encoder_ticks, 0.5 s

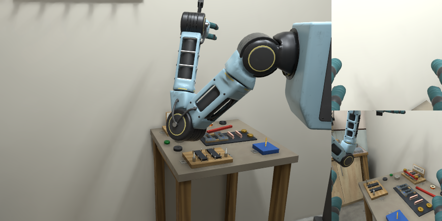R joints -8 52 2 137 125 -55 31, 337 -80 317, 7 100 -7, 100 -7 0, 112, tips 19 -66 131, 19 66 131, -19 66 131, -19 -66 131. L joints 6 36 47 143 -122 77 -93, 444 390 458, 99 -6 -10, -7 -99 -15, 103, tips 19 59 131, 19 -60 131, -19 -60 131, -19 60 131. Torso joints 775. Base. Camera -623 359 468, 94 15 -29, 15 -99 -2
1961,2636,2075,3603,3474,1424,2397,112,19,-66,131,19,66,131,-19,66,131,-19,-66,131,2117,2457,2579,3674,660,2922,987,103,19,59,131,19,-60,131,-19,-60,131,-19,60,131,775,0,0,2048

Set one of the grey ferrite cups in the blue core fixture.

1961,2636,2075,3603,3475,1424,2397,112,19,-66,131,19,66,131,-19,66,131,-19,-66,131,2150,2454,2313,3539,415,2835,1071,63,19,38,131,19,-39,131,-19,-39,131,-19,39,131,775,0,0,2048
